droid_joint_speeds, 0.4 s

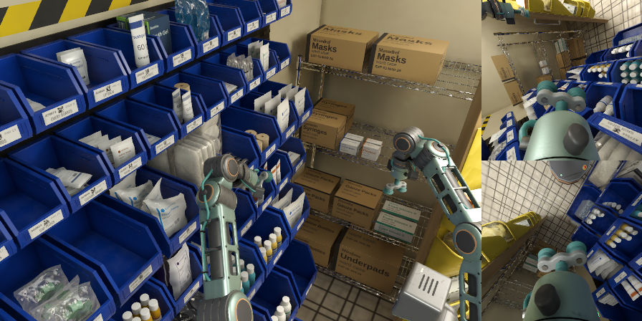R joints 154 6 6 48 -27 -108 29, 555 -247 1466, 0 0 -100, 0 100 0, 40. L joints 162 26 33 58 -9 -78 35, 551 207 1584, 39 -68 -62, 2 68 -74, 40. Torso joints 725. Camera -276 464 2235, 81 -19 -55, -23 -97 -1

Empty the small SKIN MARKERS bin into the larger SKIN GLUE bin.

[0.00, 0.00, 0.00, 0.00, 0.00, 0.00, 0.00, 0.00, 0.03, 0.45, 0.31, 0.58, -0.14, 1.21, 0.04, 0.00, 0.000]
